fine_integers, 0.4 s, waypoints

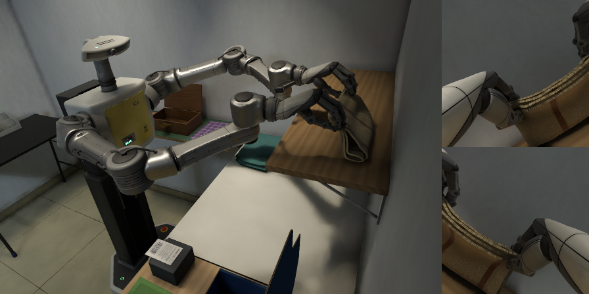R 921 -64 560, 80 12 -58, 58 9 81, 6, tips 16 36 135, 26 57 136, 8 59 138, -11 51 132. L 922 137 559, 80 -11 -59, -58 8 -81, 7, tips 17 -39 134, 25 -62 136, 7 -62 136, -11 -55 132. Base. Camera 990 -753 904, -44 74 -52, 88 46 -10
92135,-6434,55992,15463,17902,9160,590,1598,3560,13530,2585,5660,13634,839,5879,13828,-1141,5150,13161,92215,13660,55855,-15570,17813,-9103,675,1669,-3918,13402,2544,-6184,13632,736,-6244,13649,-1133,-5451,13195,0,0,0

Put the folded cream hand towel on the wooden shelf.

88572,-6500,52448,15907,18423,8544,0,1909,6122,12623,2172,4093,13084,626,4622,13205,-1142,5219,13140,88596,13698,52364,-15994,18314,-8525,0,1864,-5961,12653,2246,-4680,13049,652,-5401,13249,-1123,-5386,13116,2,-1,0
